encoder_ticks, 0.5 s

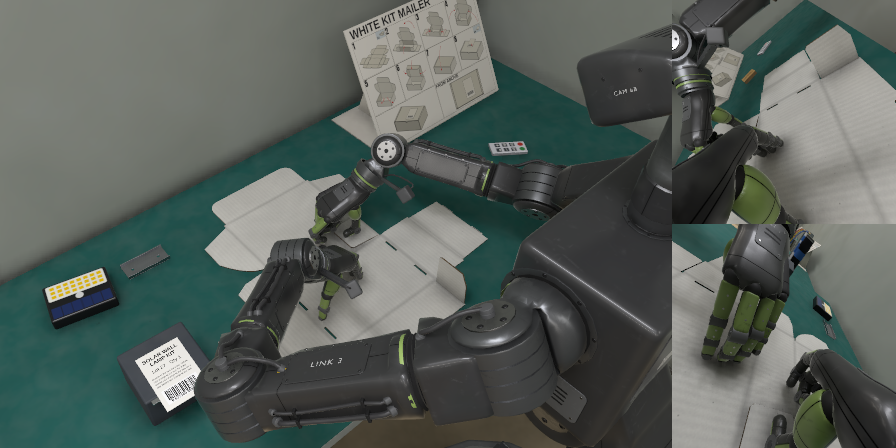R joints 45 8 -38 58 66 -65 -56, 559 0 9, 3 12 -99, 25 96 12, 22, tips 17 21 106, 17 73 108, 6 44 74, -10 40 66, -21 39 59. L joints 58 42 -83 96 84 -42 -30, 443 85 15, 0 -3 -100, -26 97 -3, 96, tips 15 11 123, 21 -106 124, 4 -106 125, -13 -107 122, -28 -104 102. Torso joints 428. Base. Camera -130 599 989, 53 -46 -71, -66 -75 0
2558,2135,1616,2707,2798,1310,1410,22,17,21,106,17,73,108,6,44,74,-10,40,66,-21,39,59,2710,2530,1099,3140,3003,1567,1706,96,15,11,123,21,-106,124,4,-106,125,-13,-107,122,-28,-104,102,428,0,0,2048

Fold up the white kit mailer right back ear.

2556,2176,1637,2773,2821,1272,1431,22,17,21,107,17,73,108,6,44,75,-10,40,67,-21,39,59,2706,2528,1093,3132,2999,1564,1706,86,15,8,123,21,-106,124,4,-101,126,-13,-107,122,-28,-104,102,428,0,0,2048
